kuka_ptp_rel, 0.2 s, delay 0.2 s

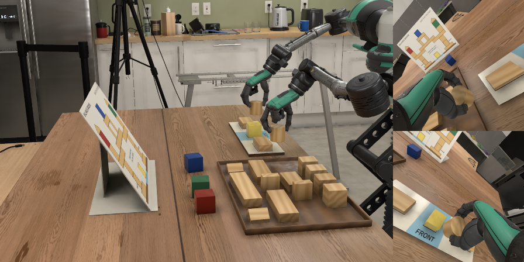R joints 77 94 -91 124 51 -44 49, 436 -358 133, 0 0 -100, 100 -1 0, 44, tips 15 16 124, 24 75 125, 7 76 125, -10 42 56, -22 41 51. L joints 66 23 -83 113 26 -92 83, 436 -33 121, 0 0 -100, -100 1 0, 44, tips 15 -16 124, 24 -74 125, 7 -75 125, -10 -42 56, -22 -41 51. Torso joints 257. Base. Camera 872 1543 580, -10 -96 -28, -99 11 -2

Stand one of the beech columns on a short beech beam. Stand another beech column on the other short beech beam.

R: PTP_REL {A1 -0.68, A2 0.04, A3 -0.44, A4 -6.42, A5 6.56, A6 4.08, A7 -8.67}
R: GRIP(29.3)
L: PTP_REL {A1 0.52, A2 -8.88, A3 -0.68, A4 -9.87, A5 -0.51, A6 1.15, A7 0.10}
L: GRIP(29.1)
